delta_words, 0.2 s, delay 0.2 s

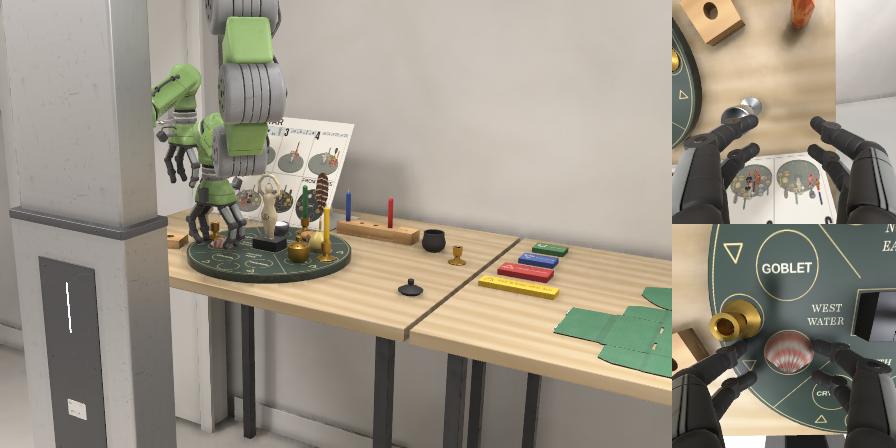R -269 531 1761, 0 100 1, 87 0 -50, 70, tips 19 -48 145, 18 39 144, -18 39 140, -18 -40 140. L -382 442 2023, 1 100 0, -77 1 64, 57, tips 18 37 146, 18 -37 147, -18 -37 146, -18 37 146. Base. Camera 563, 0 27 96, 100 -1 0

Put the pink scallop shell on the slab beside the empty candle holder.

R right 5 up 22 near 3 tipnear 1 close 15t500510498i500495497m500493499r500507499 L right 2 away 1 tipaway 0 open 1t500500500i500500500m500500500r500500500 B500500500
